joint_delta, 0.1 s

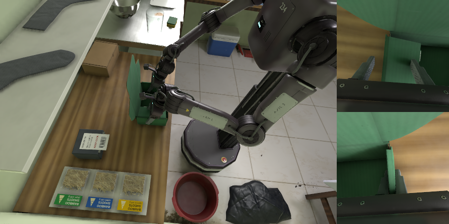R joints 37 16 -62 68 -33 -56 90, 571 -46 30, 42 -1 -91, -1 -100 1, 9. L joints 21 24 -29 85 -49 -63 78, 559 167 81, 38 0 -93, 1 -100 0, 75. Torso joints 878. Base. Camera 527 607 824, -8 -53 -85, -100 -1 10

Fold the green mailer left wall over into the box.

R499501502502499503500497 L500518467477553537473499 B500500500
